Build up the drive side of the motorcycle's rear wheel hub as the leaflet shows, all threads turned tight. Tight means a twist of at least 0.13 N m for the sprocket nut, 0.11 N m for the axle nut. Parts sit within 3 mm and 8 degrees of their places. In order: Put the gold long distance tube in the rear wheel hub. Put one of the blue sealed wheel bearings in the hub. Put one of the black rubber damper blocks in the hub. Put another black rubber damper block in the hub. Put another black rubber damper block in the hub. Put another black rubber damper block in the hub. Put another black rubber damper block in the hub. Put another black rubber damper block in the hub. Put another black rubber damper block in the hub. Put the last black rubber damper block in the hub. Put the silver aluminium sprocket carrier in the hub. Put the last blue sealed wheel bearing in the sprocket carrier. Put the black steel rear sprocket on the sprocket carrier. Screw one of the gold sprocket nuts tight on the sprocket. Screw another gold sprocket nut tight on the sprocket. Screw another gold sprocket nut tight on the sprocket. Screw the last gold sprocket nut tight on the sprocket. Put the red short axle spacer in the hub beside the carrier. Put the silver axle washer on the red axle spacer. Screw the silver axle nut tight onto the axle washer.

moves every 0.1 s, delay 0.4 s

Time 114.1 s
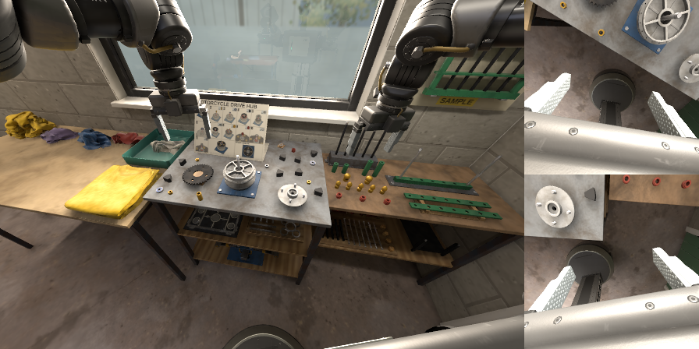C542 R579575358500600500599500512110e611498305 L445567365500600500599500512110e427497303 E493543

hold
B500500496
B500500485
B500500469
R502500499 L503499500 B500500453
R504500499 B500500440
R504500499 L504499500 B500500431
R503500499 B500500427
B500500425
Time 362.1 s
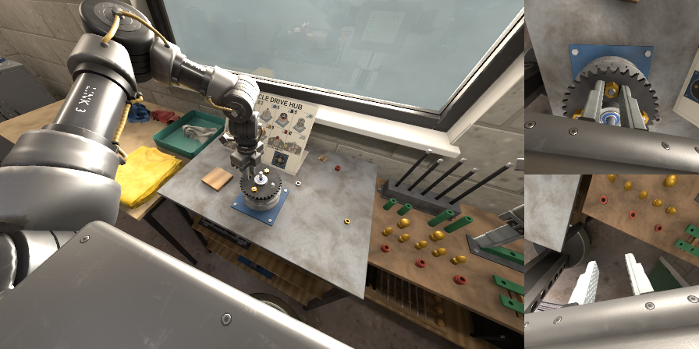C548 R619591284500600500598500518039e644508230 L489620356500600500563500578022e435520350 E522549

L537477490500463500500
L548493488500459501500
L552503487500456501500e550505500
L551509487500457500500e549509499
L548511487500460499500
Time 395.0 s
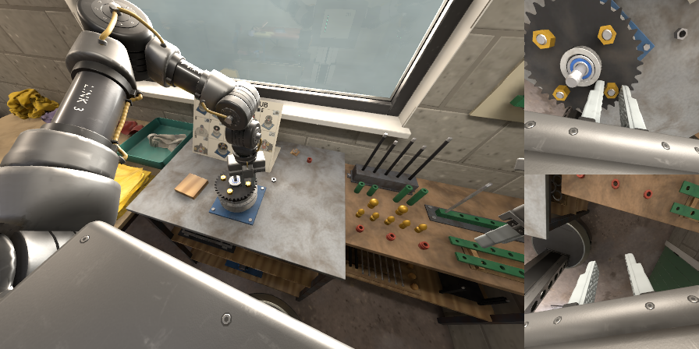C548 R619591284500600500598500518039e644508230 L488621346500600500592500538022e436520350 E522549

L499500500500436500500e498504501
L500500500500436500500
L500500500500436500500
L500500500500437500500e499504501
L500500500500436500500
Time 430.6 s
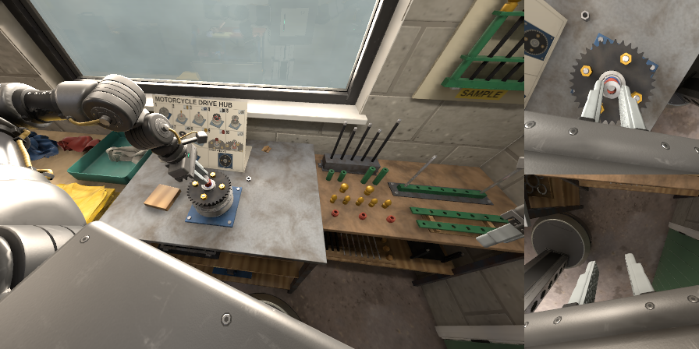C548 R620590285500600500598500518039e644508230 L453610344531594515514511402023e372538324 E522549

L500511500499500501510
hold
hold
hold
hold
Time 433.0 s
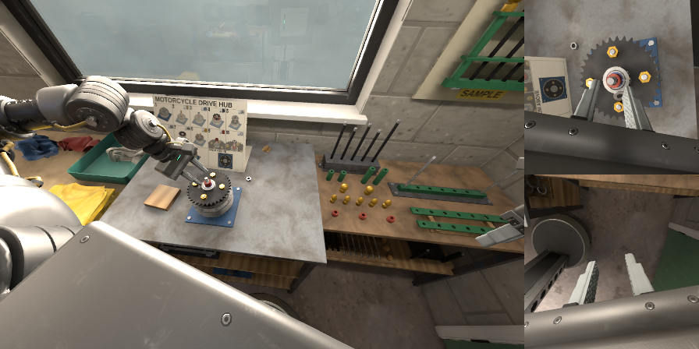C548 R620590284500600500598500518039e644508230 L451608344542590513445537425033e364544315 E522549

L499500500524539497500
L499501500526539497500
L499501500526538497500
L499501499527538497500
L500500500528537496500
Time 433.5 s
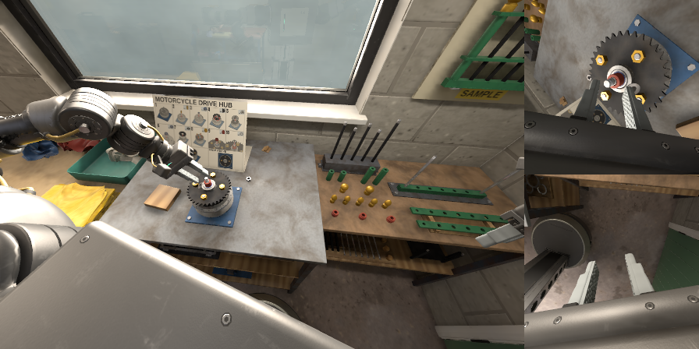C548 R620590284500600500598500518039e645508230 L451608343555583511417556494033e359549307 E522549

L500500500529536496500
L499500500531535496500e495509487
L499501499532534496500
L498501500531532495500
L497503499530531496500
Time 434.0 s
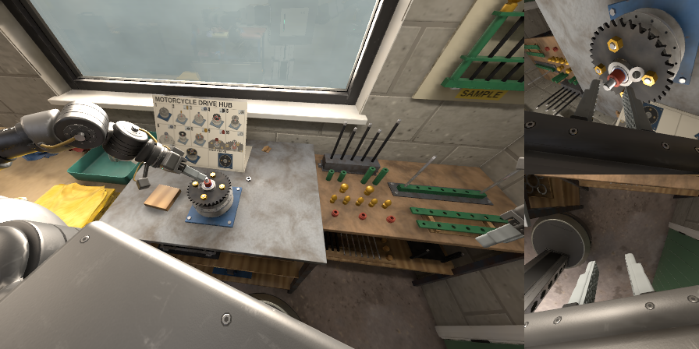C548 R620590284500600500598500518039e644508230 L451609343567574509445542572033e355552300 E522549

L495507500527526497500
L494510500521519497500
L493512500514512498500
L493511500508507499500e499506495
L495508500
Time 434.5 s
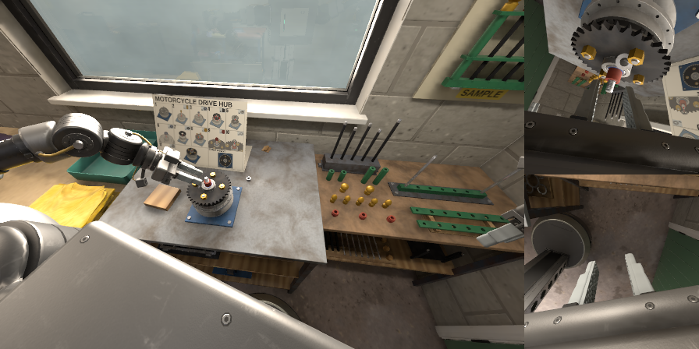C548 R620589285500600500598500518039e644508230 L450610343575565507488504599033e353555294 E522549

L498505500
L500503500500500500500
hold
hold
hold
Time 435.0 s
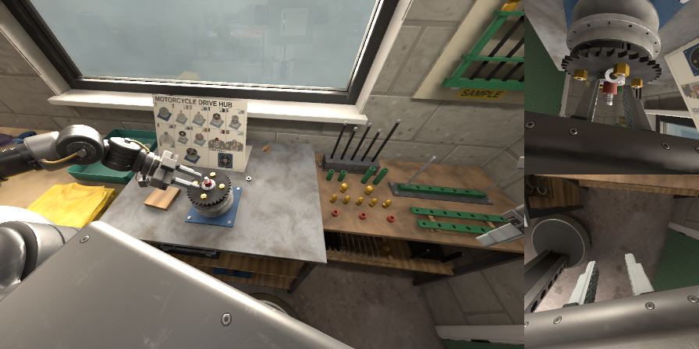C548 R620590284500600500598500518039e644508230 L447614343577563507499490600033e352557292 E522549

L501502499
L502504500
L502506500
L502506501
L502505500
L502503500
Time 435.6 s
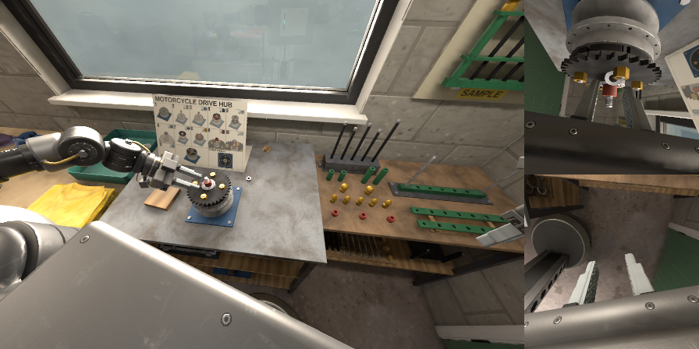C548 R620590284500600500598500518039e644508230 L447615343577563507499490600033e352556292 E522549

L501502500
hold
hold
hold
L500500500500500500467
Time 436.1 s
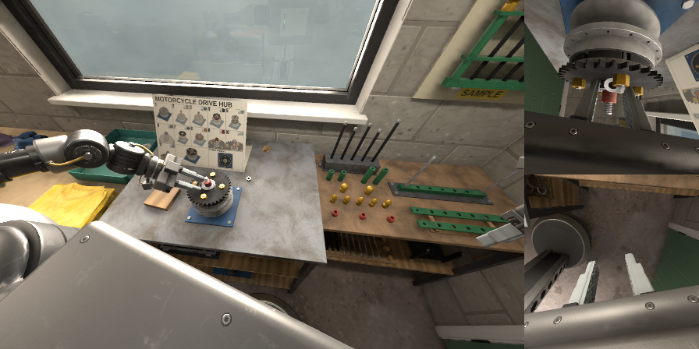C548 R620590284500600500598500518039e644508230 L448617344577563507499490600033e353556294 E522549

hold
hold
hold
hold
hold
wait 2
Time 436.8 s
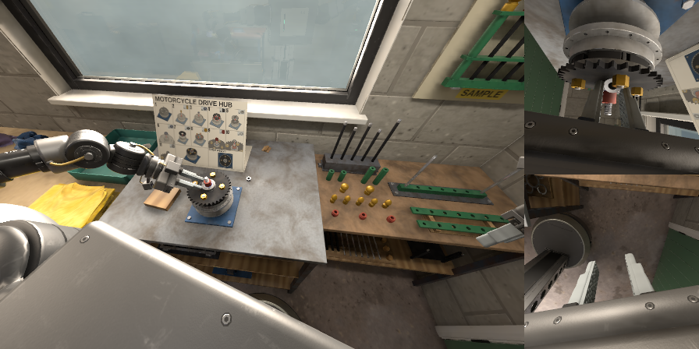C548 R620590284500600500598500518039e644508230 L448618344577563507499490600022e353556294 E522549

L500496499
L500492499
L500485499500500501500
L501480499499500504500
L502480499498501511500
L504484500497501518500
L506487501497501524500
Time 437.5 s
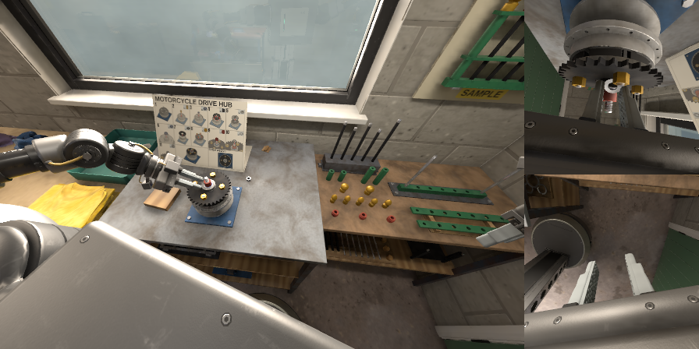C548 R620590284500600500598500518039e644508230 L448616343577563507499490600021e353556293 E522549

L508490501497500526500
L510492501497500526500e538463558
L511493501497501526500e545458559
L511495501497501524500e548459553
L510498500498501520500e548468543
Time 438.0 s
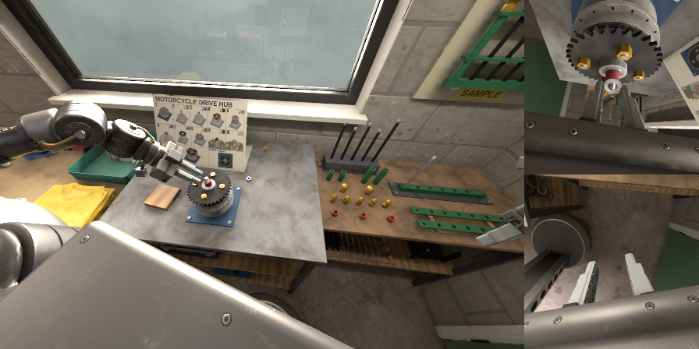C548 R620590284500600500598500518039e644508230 L450607343555583503502495600021e360548308 E522549

L508502500498500514500e535478529
L506505500499500508500
L502506500
L501504499
L500502499
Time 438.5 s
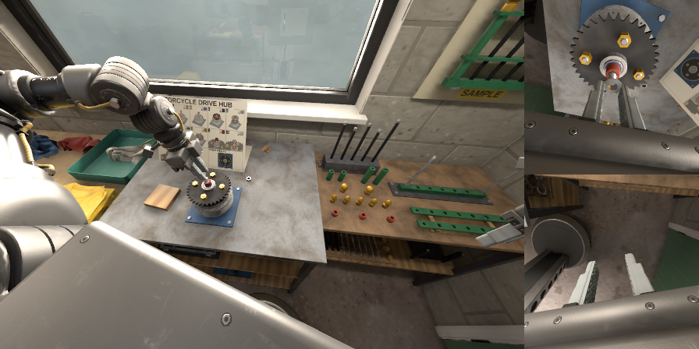C548 R619590284500600500598500518039e644508230 L455605344524597499504500600021e380532331 E522549

hold
hold
hold
hold
L499502500500500501500
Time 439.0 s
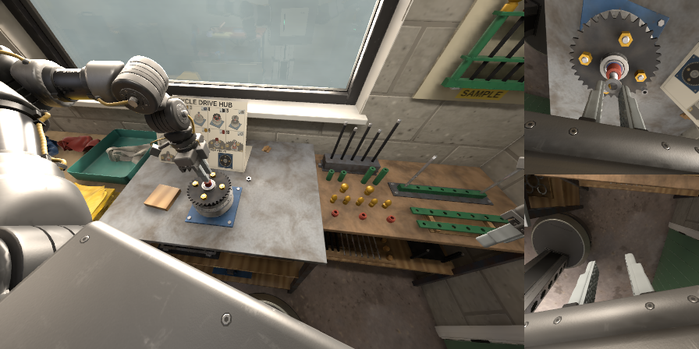C548 R620590284500600500598500518039e645508230 L456607344519598499504500600021e384531333 E522549

L499505500
L500506500
L500505500
L500503500
L500503500
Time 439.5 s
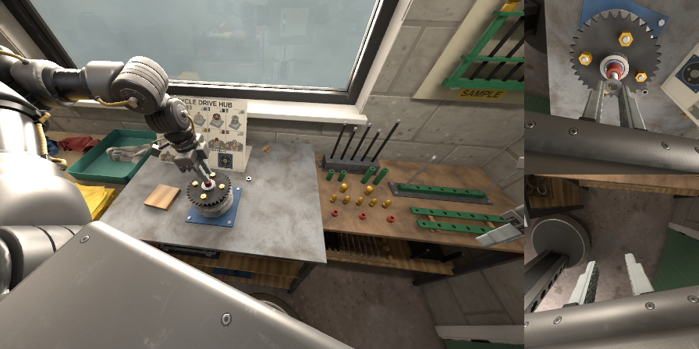C548 R620590284500600500598500518039e645508230 L456608344519598499504500600021e384531334 E522549

L500502500
hold
hold
L500504500
L499508499
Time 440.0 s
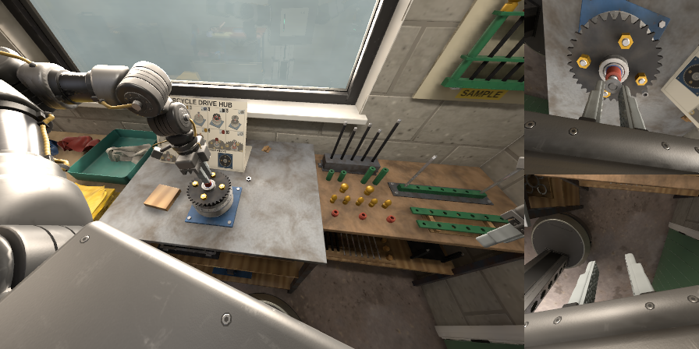C548 R620590284500600500598500518039e644508230 L456610344518598499504500600021e384532334 E522549

L499508499
L500504500500500500512
L500501500
hold
hold
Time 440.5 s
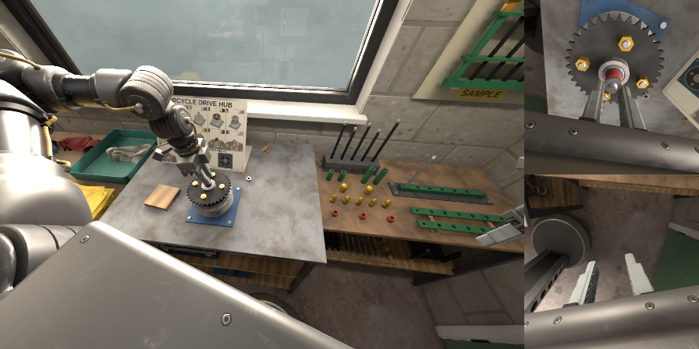C548 R620590284500600500598500518039e644508230 L456613344518598499504500600021e384533334 E522549

L500500500
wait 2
L500490500
L501480501499498500500
L508476508498488501500e511479502
L516480516496476502500e522473508
L523494522494465504500
